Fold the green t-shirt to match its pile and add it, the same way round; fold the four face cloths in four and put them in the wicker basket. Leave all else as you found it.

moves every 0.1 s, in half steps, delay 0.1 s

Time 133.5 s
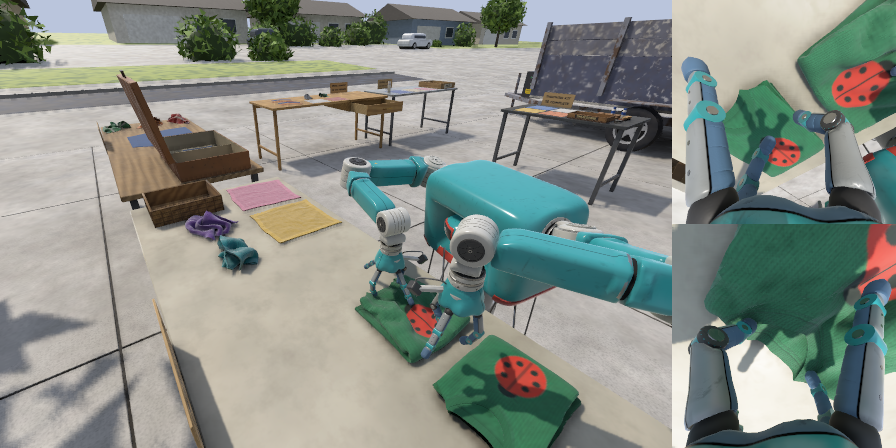C529 R536651431500600500418500443079t500454623i593500611m500546623r404500608e516589499 L557620362500600500436500577032t500522623i591500613m500477623r404500608e622570331

R482500527
R482500527
R484500526
R484498523
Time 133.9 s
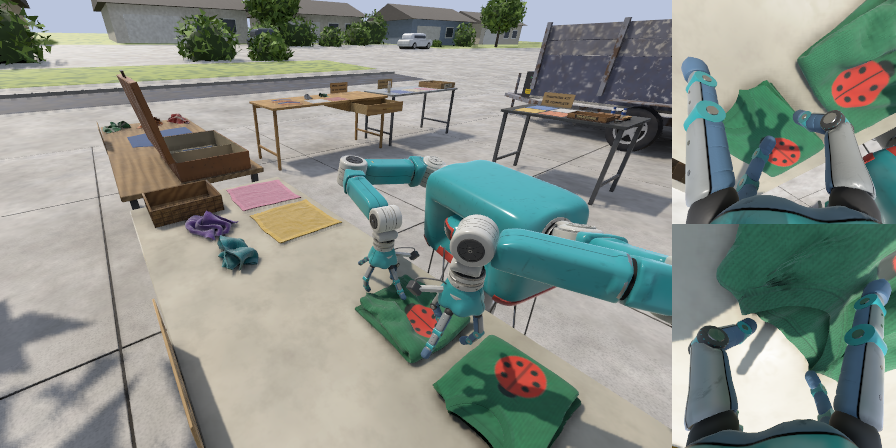C529 R532651437500600500418500443079t500454623i593500611m500546623r404500608e513589506 L557620362500600500436500577032t500522623i591500613m500477623r404500608e622570331

R486494520e495490522
R487488518
R489478517
R491470516
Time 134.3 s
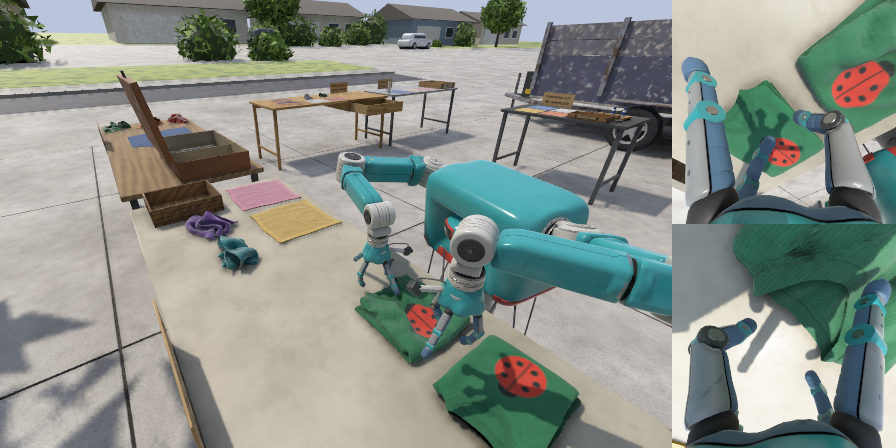C529 R528650441500600500418500443079t500454623i593500611m500546623r404500608e512588511 L557620362500600500436500577032t500522623i591500613m500477623r404500608e622570331

R493466512
R495468509
R496476507
R499484504
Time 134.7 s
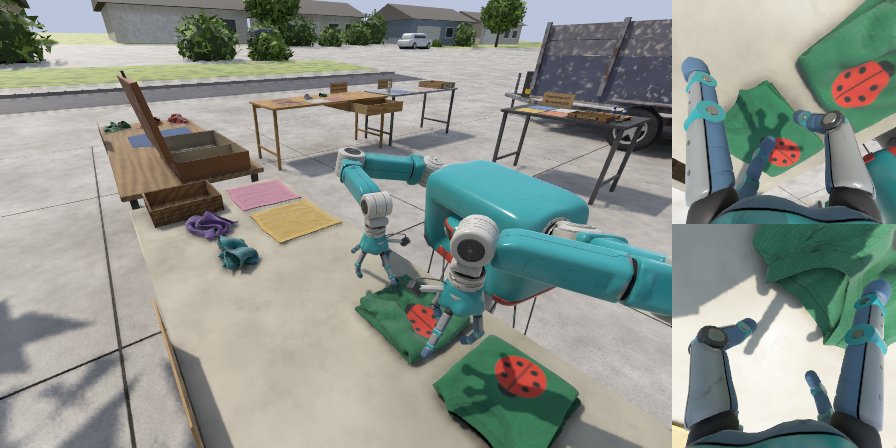C529 R527644444500600500418500443079t500454623i593500611m500546623r404500608e511585514 L557620362500600500436500577032t500522623i591500613m500477623r404500608e622570331

R500490503
hold
hold
hold
R503496500500502500500t500508500i503500497m500492500
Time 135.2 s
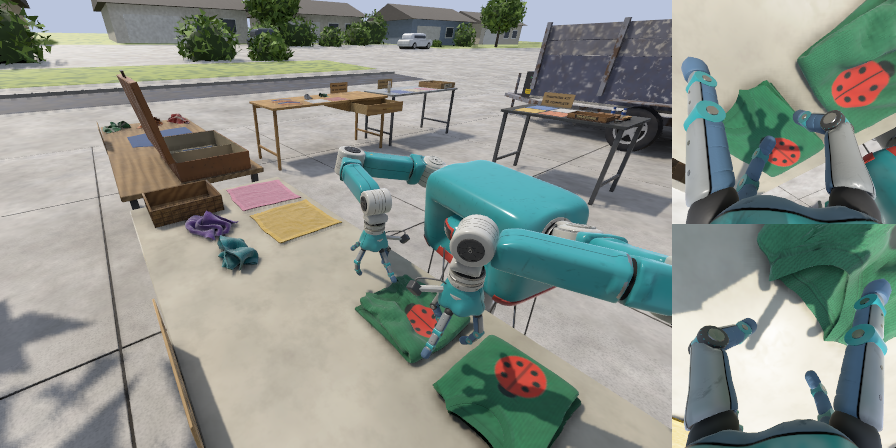C529 R526643444500600500418500443079t500454623i593500611m500546623r404500608e512584515 L557620362500600500436500577032t500522623i591500613m500477623r404500608e622570331

R504492501500506500500t500512500m500488500
R509486502500514500500t500512500m500488500
R512482505499522502500t500512500m500488500
R513478506499528502500t500503499m500496499r500500501
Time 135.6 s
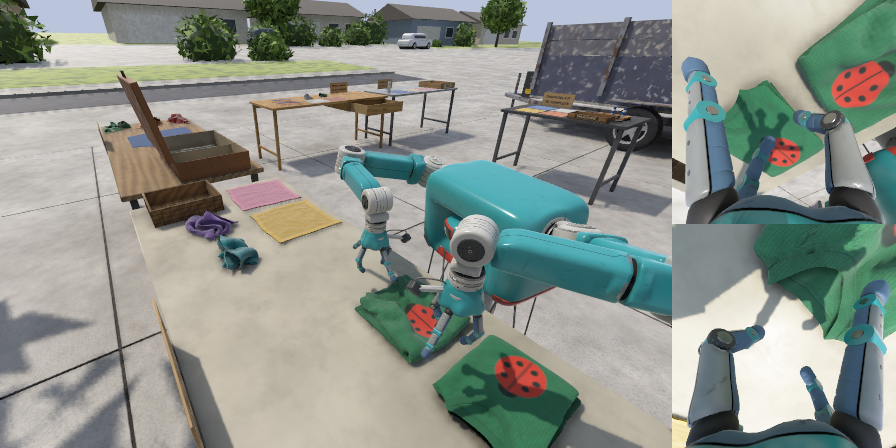C529 R527641444500600500414500450057t500465623i593500612m500535623r404500608e512583515 L557620362500600500436500577032t500522623i591500613m500477623r404500608e622570331

R516474506500532500500t500509498i502500498m500487497r503500503
R516472506500536500500t500502500i504500497m500498500r501500500
R516474506500538500500t500508498i502500498m500490497r502500501
R516476506500536500500t500500501i504500496m500501501r498500498
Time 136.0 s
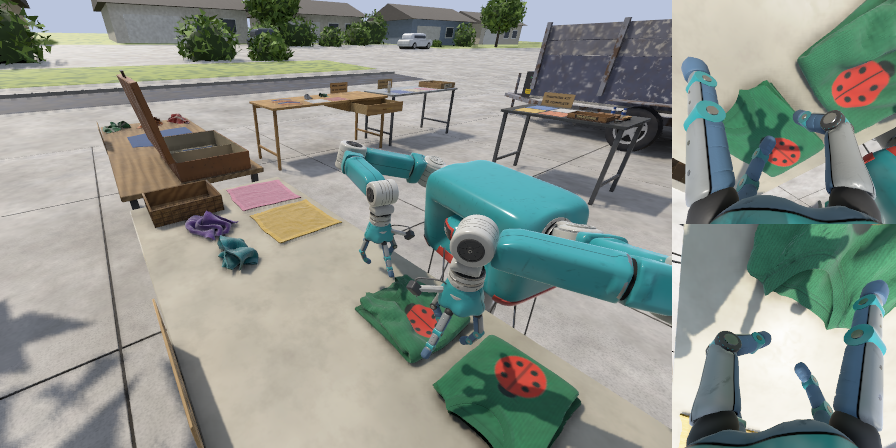C529 R530636446500600500404500473041t500472622i593500612m500527622r406500610e512579515 L557620362500600500436500577032t500522623i591500613m500477623r404500608e622570331

R517478504500536500500t500505499i502500498m500493498r498500498
R515482504500536500500t500497501i503500497m500504502
R515484504500536500500r497500497
R515486504501538498500i505500495
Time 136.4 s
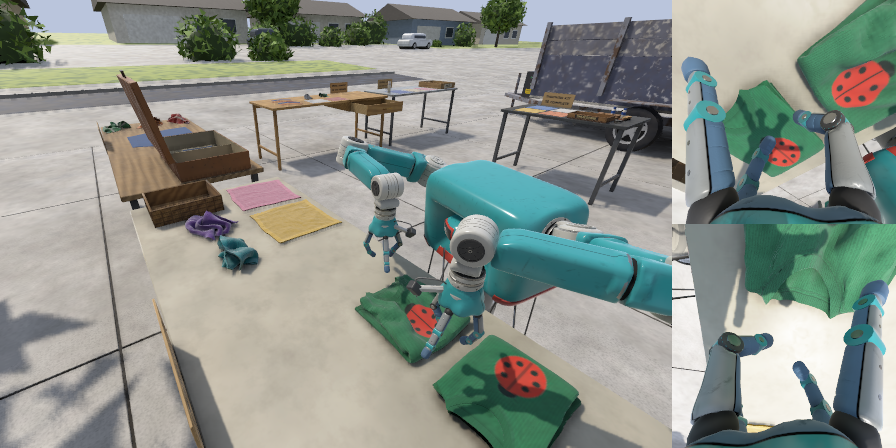C529 R533632446500600500400500501037t500474622i592500612m500525622r407500612e513576516 L557620362500600500436500577032t500522623i591500613m500477623r404500608e622570331

R514490502500538500500m500502501e506482500
R514492502500536500500e506482500
R514490502500536500500i503500497
R513492503500538500500i503500497
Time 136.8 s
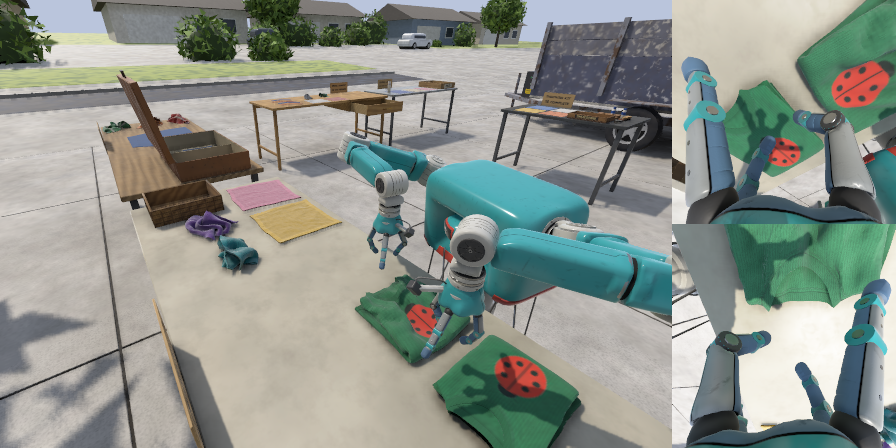C529 R536630447500600500404500529042t500472623i593500611m500528623r407500612e515572516 L557620362500600500436500577032t500522623i591500613m500477623r404500608e622570331

R513492503500538500500
R514492502500536500500
R514492502500536500500
R513492500500536500500
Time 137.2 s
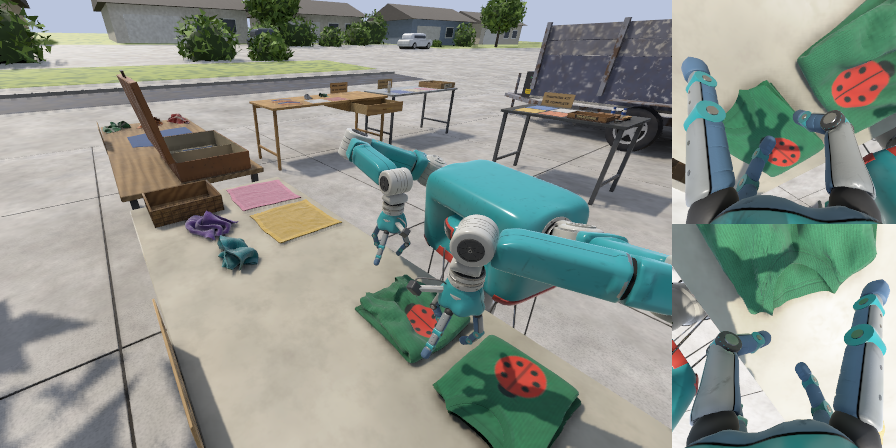C529 R539629447500600500416500554043t500472623i593500612m500528623r407500612e516569515 L557620362500600500436500577032t500522623i591500613m500477623r404500608e622570331

R513492500500536500500
R513494500500536500500
R513494500500538500500
R513494500500538500500
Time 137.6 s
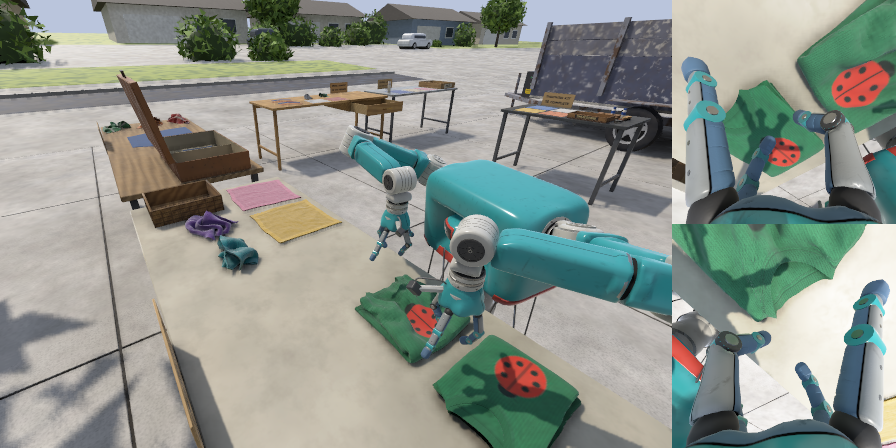C529 R541628447500600500435500576043t500472623i593500612m500528623r407500612e517567515 L557620362500600500436500577032t500522623i591500613m500477623r404500608e622570331

R513496500500536500500e508482499
R513496497500536500500
R510494498500534500500
R510496498500530500500
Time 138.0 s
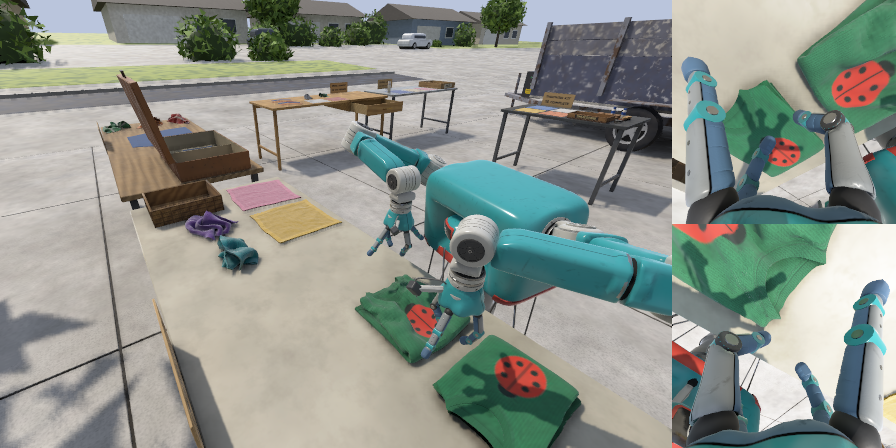C529 R544628447500600500458500591043t500472623i593500612m500528623r407500612e518564514 L557620362500600500436500577032t500522623i591500613m500477623r404500608e622570331

R508498499500524500500
R506498500500516500500
R504498501500510500500
hold
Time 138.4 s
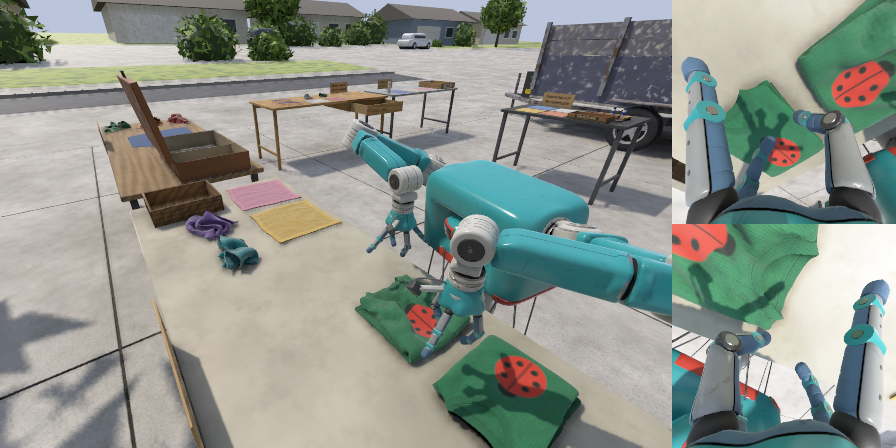C529 R545628446500600500473500596043t500472623i593500612m500528623r407500612e519562513 L557620362500600500436500577032t500522623i591500613m500477623r404500608e622570331

hold
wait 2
L499496502 B500500501
R501496498 B500500503
R503496497 L499498504 B500500505
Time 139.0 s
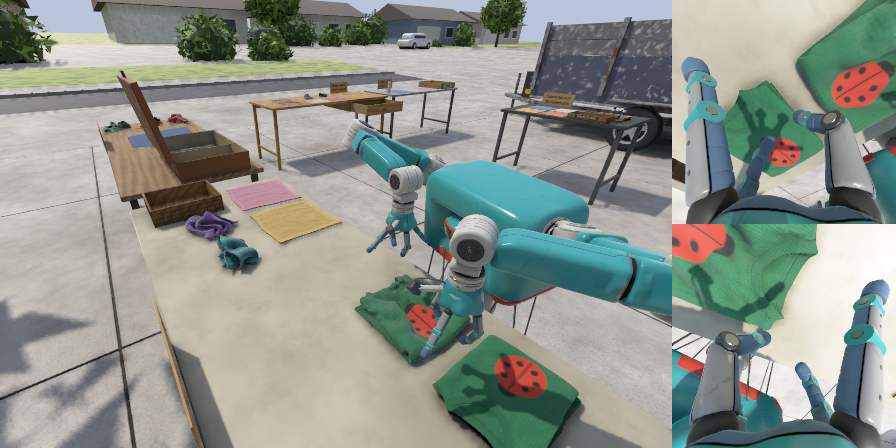C529 R545628447500600500474500597043t500472623i593500612m500528623r407500612e519562513 L556620362500600500436500577032t500522623i591500613m500477623r404500608e622570331

R504498495 L499498504 B500500507
R505498497499498502500 L500496503499502502500 B500500508
R504496495 L497496503 B500501509
R504496495 L493498505500502500500 B500501511
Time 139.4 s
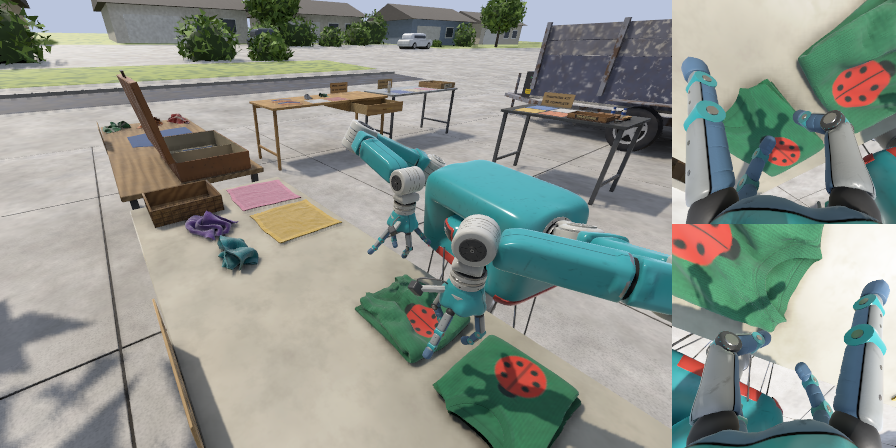C529 R546628445500600500472500596043t500472623i593500612m500528623r407500612e519562511 L558620361500600500435500576032t500522623i591500613m500477623r404500608e623570331

R503498497 L489498507500504500500 B500501512
R503498497500498500500 L488498508500504500500 B500502512
R503498497 L487496510500504500500 B500502513
R503498497 L484496510500504500500 B500503514
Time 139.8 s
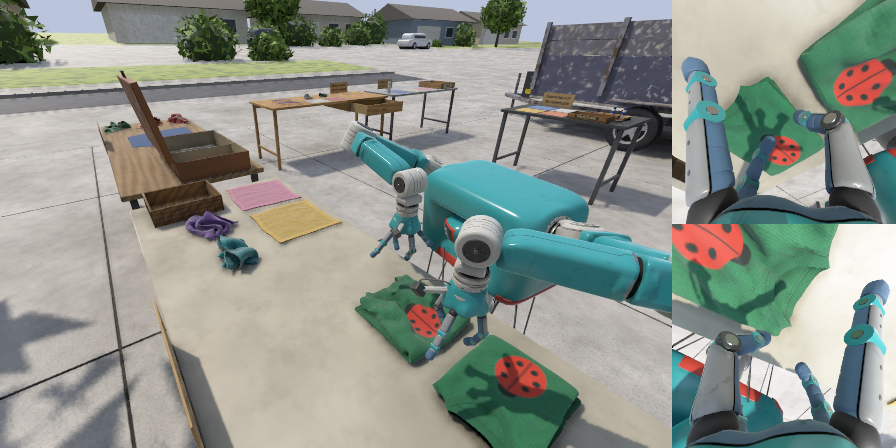C529 R547628441500600500468500595043t500472623i593500612m500528623r407500612e518562507 L558620361500600500435500576032t500522623i591500613m500477623r404500608e625570332

R504496495 L484498510500506500500 B500503515
R504496495 L483498511500506500500 B500504516
R505498497500498500500 L481498513500506500500 B500505517
R505498497 L478498513500506500500 B500506518
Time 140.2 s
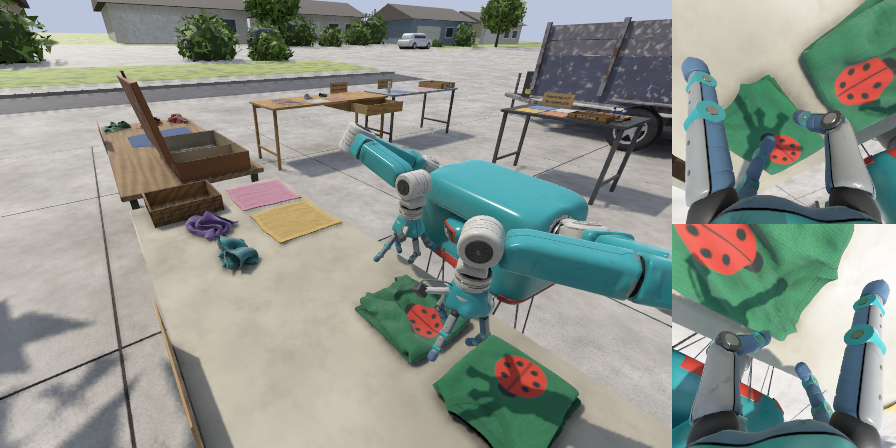C529 R549628437500600500463500593043t500472623i593500612m500528623r407500612e516562501 L559620361500600500434500575032t500522623i591500613m500477623r404500608e626570333

R504498495 L476498513500506500500 B500506518
R504496495 L476496513500506500500 B499507519
R504496495 L476496516500508500500 B499508520
R505496497 L476496516499508502500 B499509522
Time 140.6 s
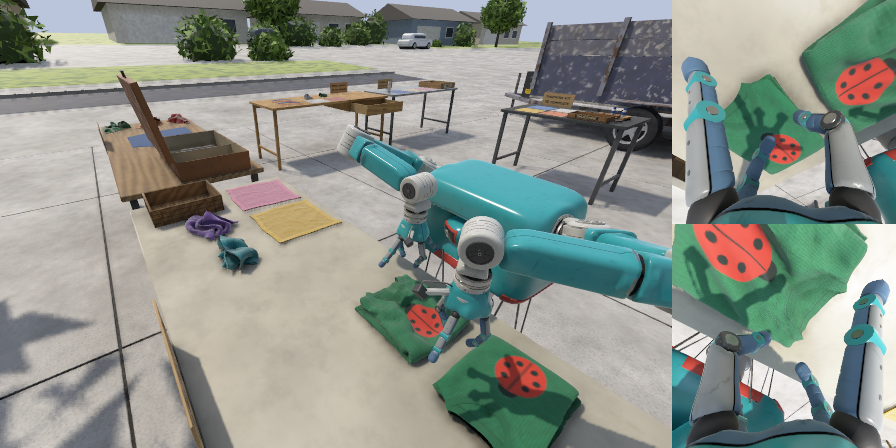C529 R551628432500600500457500590043t500472623i593500612m500528623r407500612e515562495 L559620360501600500434500575032t500522623i591500613m500477623r404500608e627570336

R504498495500498500500 L473498514500508503500 B499510522
R504498495 L470498517502508501500 B499511522
R505498497 L470496520500508500500e466494513 B499512523
R505498497 L469496518500510500500 B499513523
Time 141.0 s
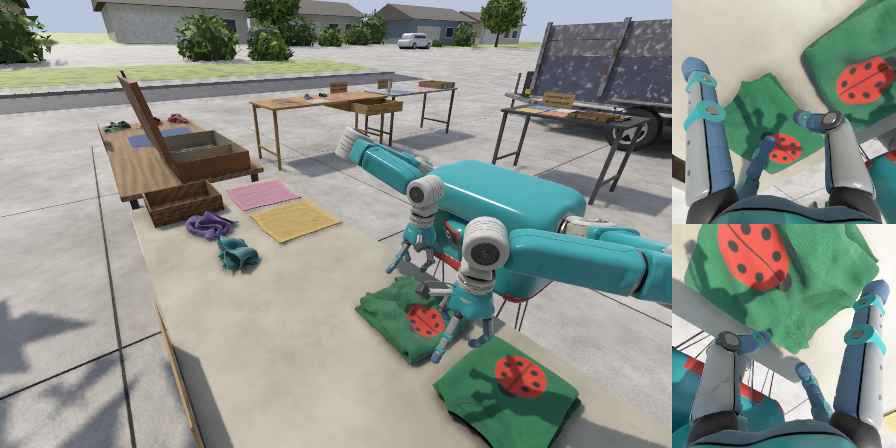C529 R554628427500600500450500587043t500472623i593500612m500528623r407500612e514562487 L560620360500600501433500574032t500522623i591500613m500477623r404500608e629571338

R505498497 L469496518500510500500 B499514524
R504496495 L469500518500508500500 B500515524
R504496495 L468498520499508502500 B500516525
R505498497 L468498520499510502500 B500517522
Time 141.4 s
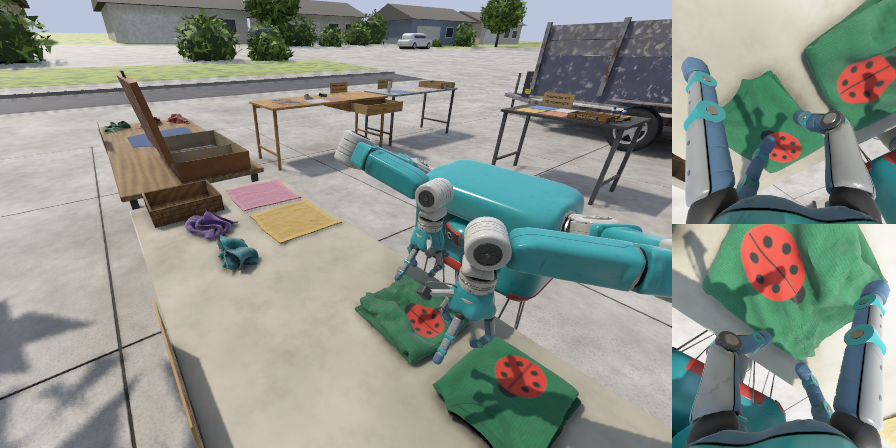C529 R558628421500600500444500583043t500472623i593500612m500528623r407500612e513563478 L561620359500600500432500574032t500522623i591500613m500477623r404500608e631570342

L466498521500510500500 B500518524
R506496500 L468496520500510500500 B500519525
R505498497 L468496520500510500500 B500520525
R507498495 L468496520500510500500 B500521526
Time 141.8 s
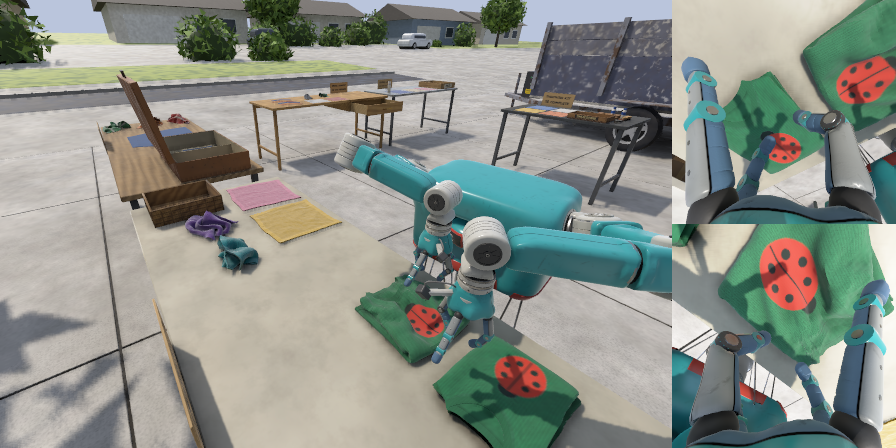C529 R562628417500600500438500579043t500472623i593500612m500528623r407500612e513563470 L560620360500600500433500574032t500522623i591500613m500477623r404500608e631571346

R507498495500498500500 L470496520499510502500 B501522526
R505496497 L470496520499508502500 B502523527
R504496498 L468498520500508500500 B502525524
R502498501500502500500 L462498523500510500500 B502526522
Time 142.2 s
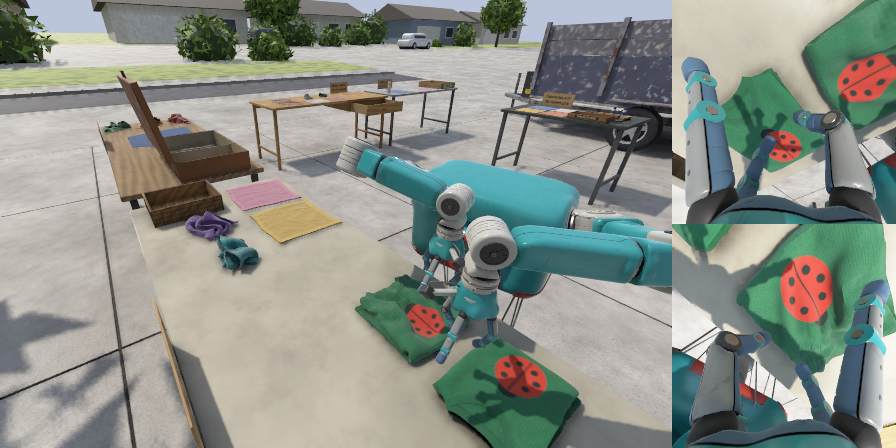C529 R567628412500600500431500573043t500472623i593500612m500528623r407500612e514563461 L562620360500600500432500574032t500522623i591500613m500477623r404500608e634571350

R503498503 L465496523500510500500 B503526525
R507496498 L472496518500510500500 B504527525
L472498518500510500500 B504528522
L466498521500510500500 B504529519
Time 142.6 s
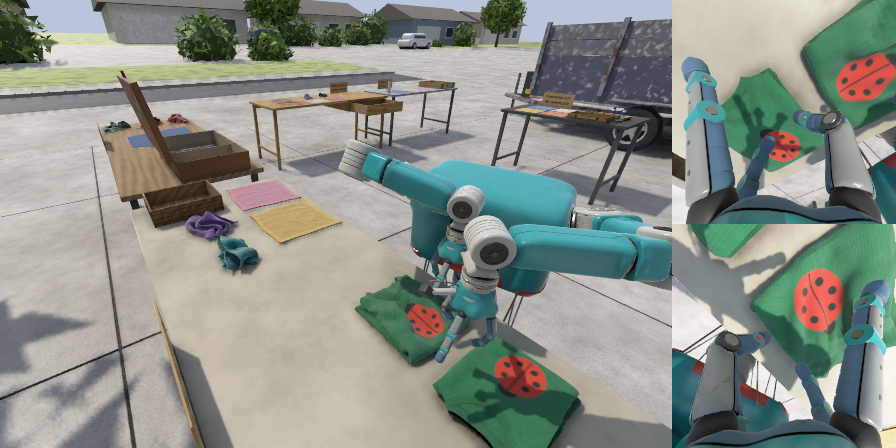C529 R571628408500600500427500568043t500472623i593500612m500528623r407500612e515563453 L562620360500600500433500574032t500522623i591500613m500477623r404500608e634572355

L467496524499510502500 B505530520
R504498501 L472496518499508502500 B505531520
R504500498500502500500 L472498515502508501500 B505532514
R497498503 L466498521500510500500 B504533514
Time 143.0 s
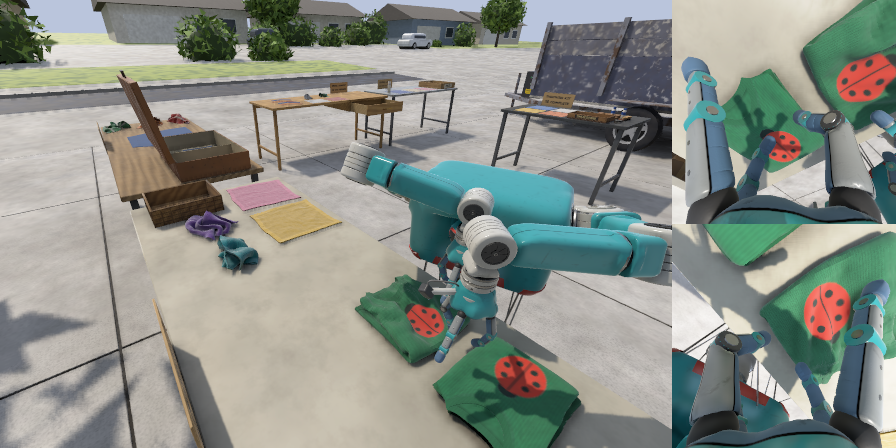C529 R575628405500600500423500564043t500472623i593500612m500528623r407500612e516563446 L561620360500600500433500575032t500522623i591500613m500477623r404500608e634572359

R502496504 L472496521499508502500 B504534515
R504496501 L479496516500506500500 B504534518
R505498497 L484498510500504500500 B504535517
L481498513500506500500 B504536513
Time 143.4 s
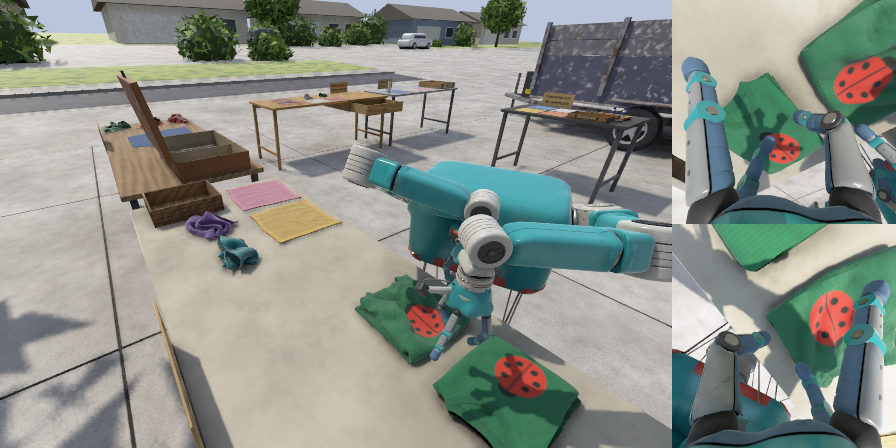C529 R578628403500600500420500560043t500472623i593500612m500528623r407500612e517563441 L560620361500600500434500575032t500522623i591500613m500477623r404500608e632573363

L480496517500506500500 B504536514
L483496514500506500500 B504537512
R502498501500502500500 L483498511500506500500 B503537510
L481496513499506502500 B503538509
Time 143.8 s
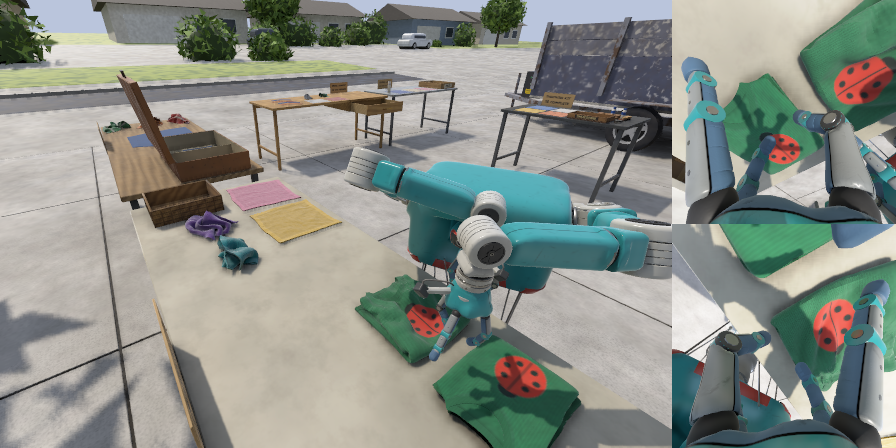C529 R580628401500600500418500557043t500472623i593500612m500528623r407500612e518563437 L559620361500600500434500575032t500522623i591500613m500477623r404500608e632573366

L487496512499504502500 B503538512
L493498505500502500500 B504538509
R499498502500502500500 L491498508500502500500 B504539507
R497498503 L488496508500504500500 B503540500
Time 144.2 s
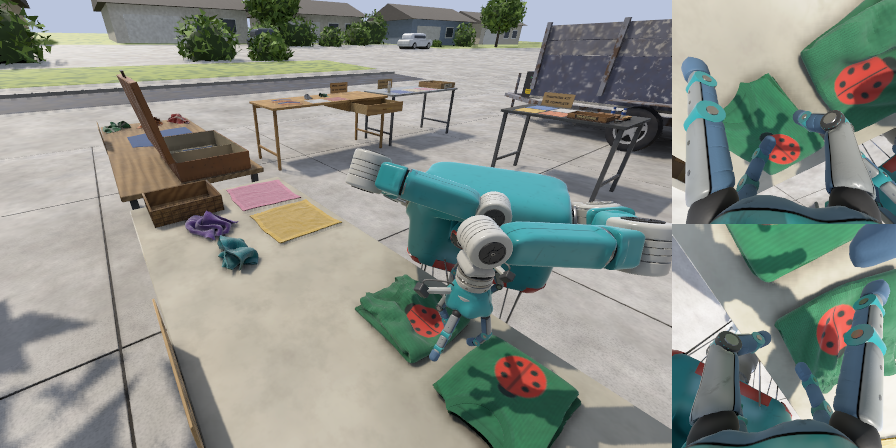C529 R583628400500600500417500555043t500472623i593500612m500528623r407500612e519563433 L560620360500600500434500575032t500522623i591500613m500477623r404500608e632574368

R493496505500504500500 L484496513500506500500 B503540498
R496496505 L489496509 B503540504
R504498501500500500500 L503498500
L503498500
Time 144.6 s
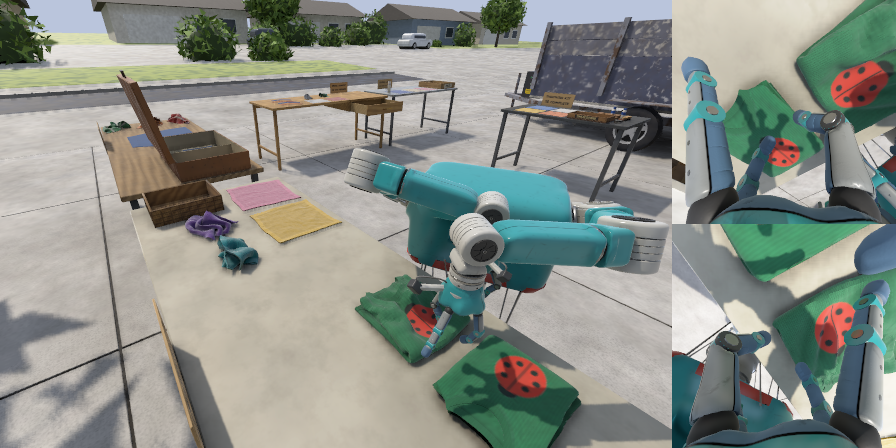C529 R581628400500600500418500557043t500472623i593500612m500528623r407500612e518563434 L557620362500600500436500577032t500522623i591500613m500477623r404500608e629574369

hold
R499498502
hold
L500498503
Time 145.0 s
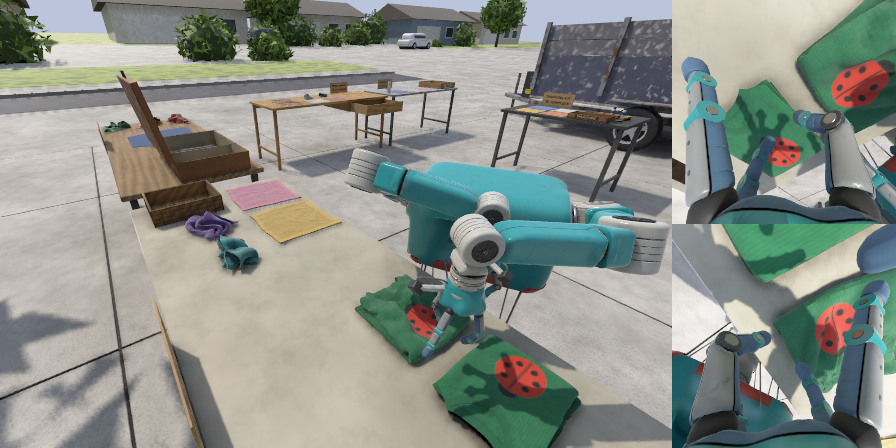C529 R581628400500600500418500557043t500472623i593500612m500528623r407500612e518563433 L557620362500600500436500577032t500522623i591500613m500477623r404500608e629574369

hold
hold
L500498503
hold
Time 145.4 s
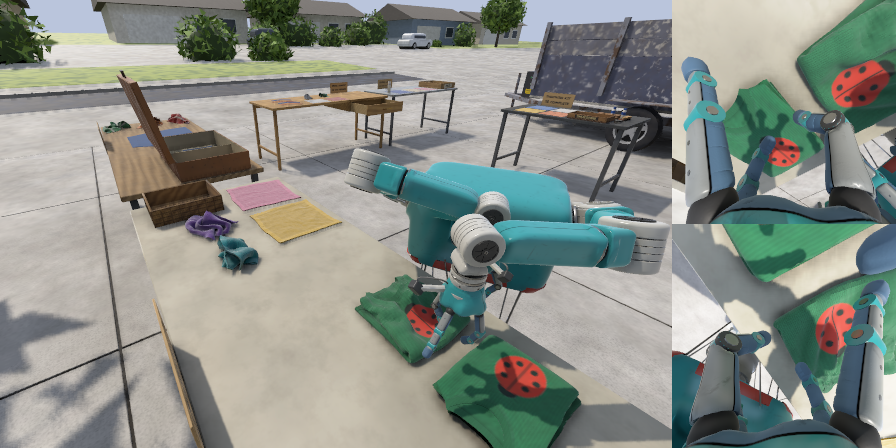C529 R582628400500600500418500557043t500472623i593500612m500528623r407500612e518563433 L557620362500600500436500577032t500522623i591500613m500477623r404500608e629574369

Lt500504500m500496500 B500500500
R502500501 L499500504500498500500t500505500m500495500
R505504504 L499504504
R493512502500504500500 L481518516500498500500
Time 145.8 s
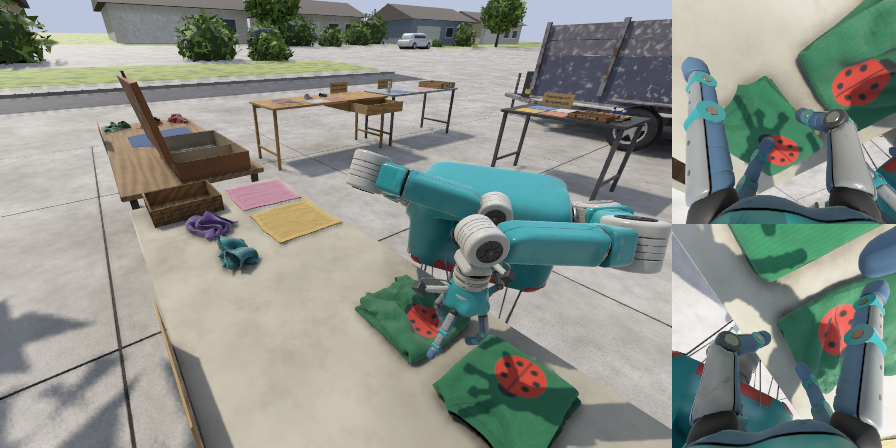C529 R583628400500600500417500556043t500472623i593500612m500528623r407500612e519563433 L559621362500600500434500575039t500526623i591500613m500474623r404500608e631574370

R492520501 L475528521500494500500t500501500
R499520502 L481530523500490500500
R503522500 L488534521500486500500
R503524497500502500500i502500498 L485536521500486500500r501500501
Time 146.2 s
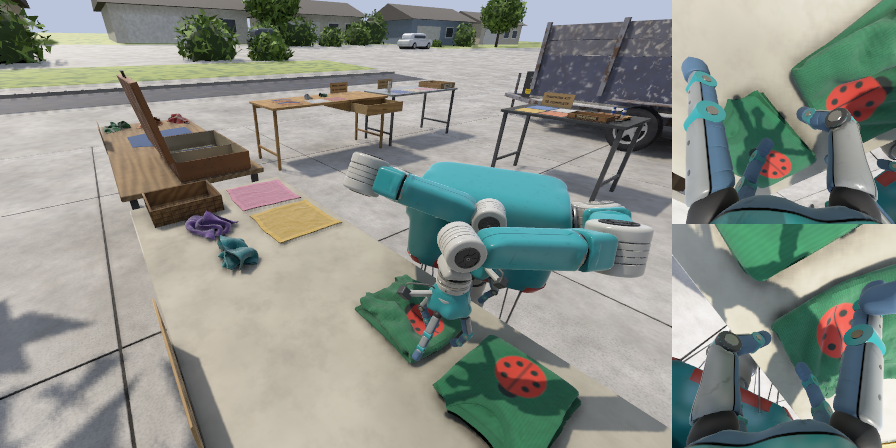C529 R581633401500600501419499558043t500472623i592500613m500528623r407500612e518565433 L553627366500600500431500573042t500528623i591500613m500472623r403500608e626577371

R506522492i504500497 L478536526499486502500
R508520491i506500495 L473536532500482503500
R511516491496492499500i508500493 L469536540500480503500
R513512485494490500500i510500492 L465536544500476503500
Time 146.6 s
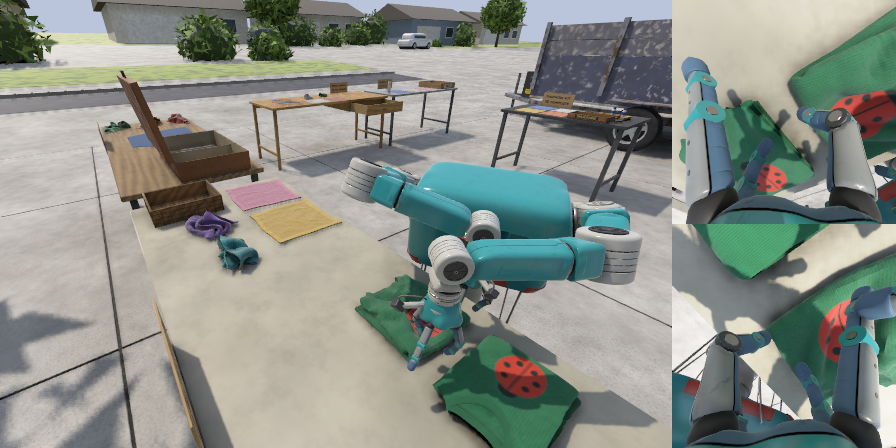C529 R579640402500600502423499564043t500472623i586500617m500528623r407500612e517568432 L551635368501600500429501571042t500528623i591500613m500472623r402500607e623581371

R515508482i512500490 L464532546502472504500r503500503
R502496501500500500500i515500488 L502496501500500500500
R503490500500498500500i517500485 L504488498r504500504
Ri510500491
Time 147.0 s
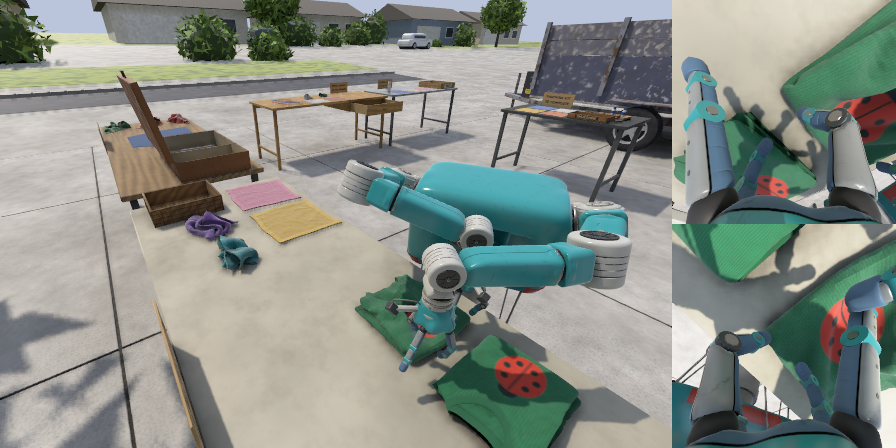C529 R578642402502600501429501570043t500472623i592500612m500528623r407500612e514569432 L550638368502600501435501576042t500528623i591500613m500472623r404500608e621584372

Lr501500500
Ri502500498
Lr499500499
R502496501499500502500 L502496501500500500500r498500498
